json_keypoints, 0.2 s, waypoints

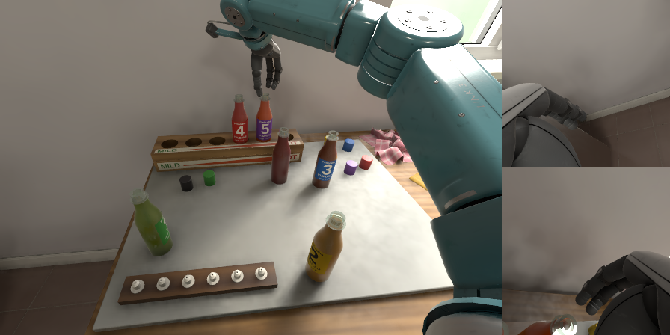R 659 -430 242, 2 -5 -100, 35 -94 6, 42, tips 15 18 124, 24 75 125, 6 76 125. L 403 398 322, 0 0 -100, -100 0 0, 96, tips 15 12 123, 21 -106 124, 4 -106 125. Base. Head -36 39. Camera 194 -49 447, 63 -45 -63, -58 -81 0
{"right": {"points": [657.3, -423.3, 361.6, 648.5, -400.4, 240.1, 670.4, -458.9, 243.5], "thumb": [15.2, 18.0, 124.3], "index": [23.7, 75.4, 125.1], "middle": [6.3, 75.5, 125.3]}, "left": {"points": [402.7, 398.5, 442.4, 344.8, 398.3, 322.3, 460.8, 398.3, 322.5], "thumb": [15.2, 12.0, 123.1], "index": [21.2, -105.7, 124.2], "middle": [4.1, -106.2, 125.3]}, "base": [0.0, 0.0, 0.000], "head": [-0.620, 0.676]}

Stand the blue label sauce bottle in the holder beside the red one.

{"right": {"points": [619.8, -434.2, 372.4, 606.4, -413.4, 250.8, 639.8, -466.4, 254.3], "thumb": [15.5, 17.8, 124.3], "index": [23.6, 75.5, 125.0], "middle": [6.2, 75.7, 125.3]}, "left": {"points": [402.2, 398.0, 442.7, 344.4, 397.8, 322.6, 460.4, 397.8, 322.8]}}
